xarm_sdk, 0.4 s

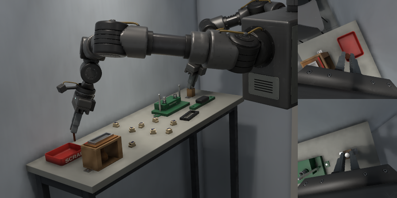R 717 -169 56, 38 5 -92, 14 -99 0, 15. L 547 572 110, 17 34 -92, 90 -44 0, 14. Camera -863 1384 712, 74 -60 -31, -65 -76 -7
right.set_servo_cartesian([716.8, -169.1, 56.2, -179.9, -22.5, 7.9])
right.set_gripper_position(119)
left.set_servo_cartesian([546.8, 571.8, 110.5, -179.9, -22.4, 64.0])
left.set_gripper_position(111)

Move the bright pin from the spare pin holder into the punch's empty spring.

right.set_servo_cartesian([716.9, -168.9, 62.9, -179.9, -22.5, 7.9])
right.set_gripper_position(2)
left.set_servo_cartesian([546.8, 571.7, 110.6, -179.9, -22.4, 64.0])
left.set_gripper_position(3)
